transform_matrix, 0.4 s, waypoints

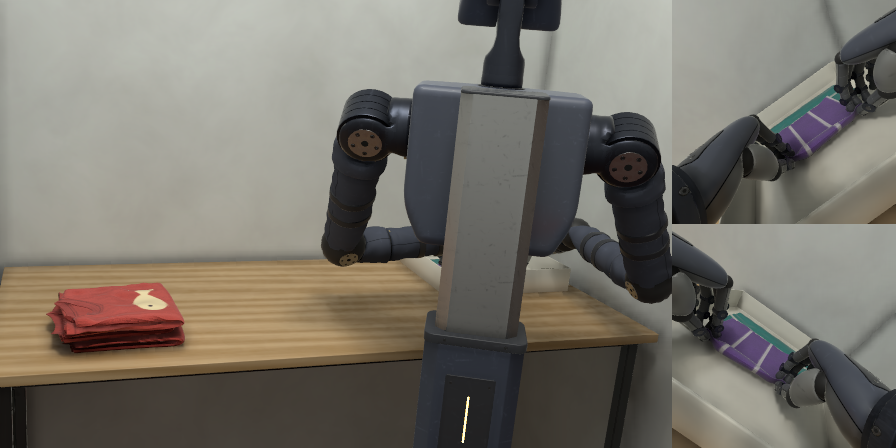R 628 -101 31, 24 32 -92, 76 54 38, 0, tips 15 41 123, 21 56 125, 4 56 125, -12 52 122, -28 54 109. L 562 25 32, 39 1 -92, -87 -31 -38, 0, tips 15 -38 125, 23 -52 126, 4 -53 127, -13 -47 122, -27 -49 110. Base. Camera -1386 56 610, 96 14 -24, 16 -98 7
right matrix: -0.611 0.755 0.236 0.628 0.783 0.536 0.315 -0.101 0.112 0.377 -0.919 0.031; gripper: 0.000; thumb: 0.015 0.041 0.123; index: 0.021 0.056 0.125; middle: 0.004 0.056 0.125; ring: -0.012 0.052 0.122; little: -0.028 0.054 0.109
left matrix: 0.287 -0.873 0.394 0.562 -0.951 -0.308 0.012 0.025 0.111 -0.378 -0.919 0.032; gripper: 0.000; thumb: 0.015 -0.038 0.125; index: 0.023 -0.052 0.126; middle: 0.004 -0.053 0.127; ring: -0.013 -0.047 0.122; little: -0.027 -0.049 0.110
base: 0.000 0.000 0.000

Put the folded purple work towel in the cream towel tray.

right matrix: -0.611 0.756 0.236 0.627 0.784 0.536 0.314 -0.102 0.111 0.377 -0.919 0.030; thumb: 0.015 0.043 0.122; index: 0.020 0.053 0.124; middle: 0.004 0.057 0.124
left matrix: 0.287 -0.874 0.392 0.562 -0.951 -0.308 0.012 0.025 0.111 -0.377 -0.920 0.030; thumb: 0.016 -0.056 0.119; index: 0.020 -0.040 0.122; middle: 0.004 -0.047 0.124; ring: -0.013 -0.048 0.122
